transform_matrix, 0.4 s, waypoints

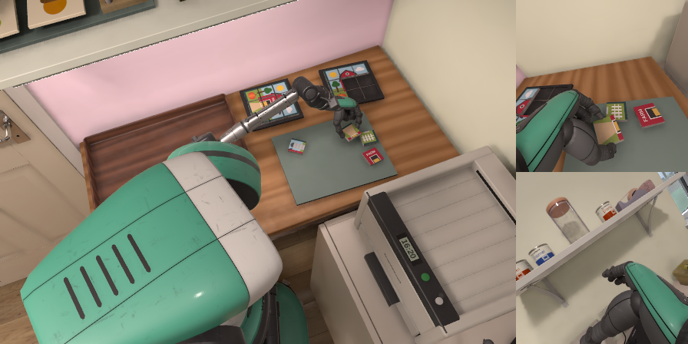R 518 -148 378, 60 79 -15, 79 -56 26, 96, tips 15 -12 123, 21 106 124, 4 106 125, -13 107 122, -28 104 102. L 389 543 52, 23 -38 -90, -86 -52 0, 28, tips 15 -16 124, 15 -74 125, 7 -44 63, -10 -42 56, -22 -42 51. Base. Camera 152 -181 1096, -4 50 -87, 100 -4 -7
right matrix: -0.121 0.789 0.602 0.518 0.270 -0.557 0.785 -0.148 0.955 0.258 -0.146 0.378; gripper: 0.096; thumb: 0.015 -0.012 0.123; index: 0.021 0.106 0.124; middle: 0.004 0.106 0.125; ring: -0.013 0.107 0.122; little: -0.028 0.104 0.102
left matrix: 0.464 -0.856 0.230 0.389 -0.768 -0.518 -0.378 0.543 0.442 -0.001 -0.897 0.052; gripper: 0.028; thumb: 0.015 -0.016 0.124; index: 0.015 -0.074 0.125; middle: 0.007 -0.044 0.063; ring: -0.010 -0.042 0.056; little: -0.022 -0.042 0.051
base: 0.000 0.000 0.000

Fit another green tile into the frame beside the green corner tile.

right matrix: -0.121 0.789 0.602 0.518 0.270 -0.558 0.785 -0.148 0.955 0.258 -0.146 0.378
left matrix: 0.746 -0.558 0.365 0.364 -0.500 -0.830 -0.247 0.498 0.440 0.001 -0.898 0.051; gripper: 0.013; thumb: 0.015 -0.030 0.122; index: 0.016 -0.060 0.122; ring: -0.011 -0.042 0.056; little: -0.021 -0.041 0.052
